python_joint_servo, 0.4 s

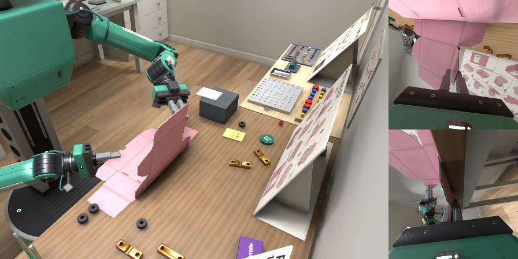R joints -6 21 -25 125 -134 22 -117, 497 -43 1, 71 70 0, -1 0 -100, 2. L joints 47 44 -52 118 27 -40 -132, 655 98 133, 78 -57 -25, 54 82 -17, 14. Torso joints 517. Base. Camera 1023 -471 632, -38 68 -63, 86 51 2
right.servo_j([-0.102, 0.367, -0.444, 2.175, -2.335, 0.376, -2.045])
right.gripper.move(0.002)
left.servo_j([0.822, 0.765, -0.903, 2.067, 0.473, -0.707, -2.307])
left.gripper.move(0.014)
torso.move(0.517)
base.move(0.000, 0.000, 0.000)

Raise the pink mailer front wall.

right.servo_j([-0.105, 0.359, -0.438, 2.181, -2.343, 0.395, -2.038])
right.gripper.move(0.000)
left.servo_j([0.841, 0.850, -0.894, 2.115, 0.619, -0.733, -2.272])
left.gripper.move(0.024)
